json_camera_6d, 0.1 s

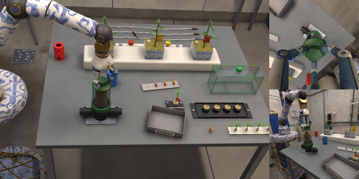R -142 -41 1531, -8 69 72, -98 5 -17, 52, tips 0 -34 147, 30 17 146, -29 17 146. Base. Camera 1326, 9 -69 -72
{"arm": {"position": [-0.142, -0.041, 1.531], "rotation": [0.155, 0.719, -0.678, -0.984, 0.055, -0.167], "gripper": 0.052, "thumb": [0.000, -0.034, 0.147], "index": [0.030, 0.017, 0.146], "middle": [-0.029, 0.017, 0.146]}, "base": [0.000, 0.000, 0.000]}

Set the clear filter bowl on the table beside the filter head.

{"arm": {"position": [-0.142, -0.042, 1.531], "rotation": [0.139, 0.720, -0.680, -0.987, 0.043, -0.156], "gripper": 0.052, "thumb": [0.000, -0.034, 0.147], "index": [0.030, 0.017, 0.146], "middle": [-0.029, 0.017, 0.146]}, "base": [0.000, 0.000, 0.000]}
